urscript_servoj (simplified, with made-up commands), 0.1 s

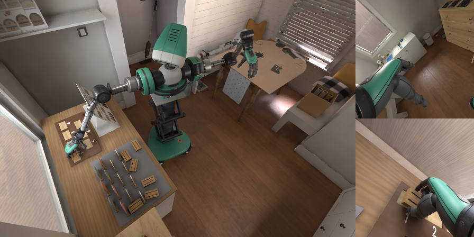R joints -31 105 -52 65 26 -5 150, 155 -841 47, 2 -8 -100, 18 -98 8, 29, tips 15 17 124, 15 77 125, 6 45 63, -10 42 56, -22 41 51. L joints 124 76 -60 99 93 -115 23, 343 392 591, 0 0 -100, -100 0 0, 96, tips 15 12 123, 21 -106 124, 4 -106 125, -13 -107 122, -28 -104 102. Torso joints 340. Base. Camera 966 -472 1268, -52 32 -79, 45 89 6
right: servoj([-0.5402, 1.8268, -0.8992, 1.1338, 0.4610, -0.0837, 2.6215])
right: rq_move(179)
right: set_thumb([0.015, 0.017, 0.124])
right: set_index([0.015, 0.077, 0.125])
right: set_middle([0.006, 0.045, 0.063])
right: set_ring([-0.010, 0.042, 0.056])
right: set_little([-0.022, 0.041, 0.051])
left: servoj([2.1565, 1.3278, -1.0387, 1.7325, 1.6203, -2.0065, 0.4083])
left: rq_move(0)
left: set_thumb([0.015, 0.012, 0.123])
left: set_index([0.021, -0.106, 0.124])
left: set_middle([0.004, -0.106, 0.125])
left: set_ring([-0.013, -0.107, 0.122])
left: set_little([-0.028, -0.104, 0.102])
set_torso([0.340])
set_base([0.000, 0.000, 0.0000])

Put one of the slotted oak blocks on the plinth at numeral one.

right: servoj([-0.7502, 1.8766, -0.7762, 1.1159, 0.5462, -0.0593, 2.6128])
right: rq_move(220)
right: set_thumb([0.016, 0.029, 0.122])
right: set_index([0.016, 0.065, 0.123])
right: set_ring([-0.011, 0.043, 0.056])
left: servoj([2.1550, 1.3269, -1.0398, 1.7303, 1.6188, -2.0048, 0.4067])
